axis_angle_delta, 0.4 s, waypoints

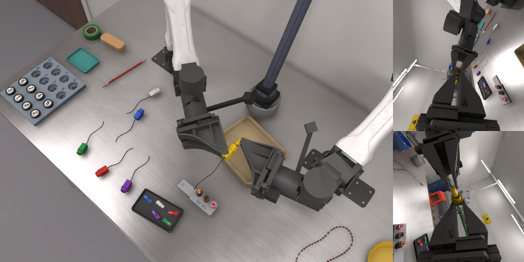R 301 80 1027, 62 78 10, 9 -19 98, 15. L 258 101 1034, 21 -98 -6, -14 4 -99, 8. Camera 612 280 1739, -37 -34 -86, -66 75 -1

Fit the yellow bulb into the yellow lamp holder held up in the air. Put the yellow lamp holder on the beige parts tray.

right position: 0.2 -0.1 -0.1; rotation: -0.04 0.11 -0.99 0.3; gripper: 1.0
left position: 0.2 -0.1 -0.1; rotation: -0.17 -0.69 0.70 0.2; gripper: 0.5
